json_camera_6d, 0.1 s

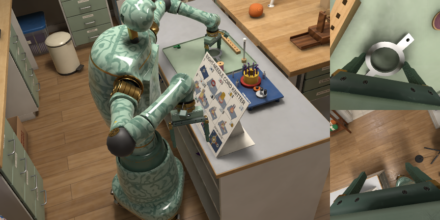R 94 112 1279, 16 94 31, -98 17 -3, 110. L 289 -347 2113, 13 72 68, -66 57 -49, 103. Base. Camera 1241, -12 -73 -68
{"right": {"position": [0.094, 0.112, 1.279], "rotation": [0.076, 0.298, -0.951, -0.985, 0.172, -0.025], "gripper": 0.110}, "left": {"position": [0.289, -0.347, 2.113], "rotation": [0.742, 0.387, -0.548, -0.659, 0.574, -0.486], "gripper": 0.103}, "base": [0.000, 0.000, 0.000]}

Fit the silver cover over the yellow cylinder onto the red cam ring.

{"right": {"position": [0.094, 0.112, 1.279], "rotation": [0.077, 0.298, -0.951, -0.985, 0.172, -0.025], "gripper": 0.110}, "left": {"position": [0.287, -0.357, 2.105], "rotation": [0.742, 0.387, -0.548, -0.659, 0.574, -0.487], "gripper": 0.094}, "base": [0.000, 0.000, 0.000]}
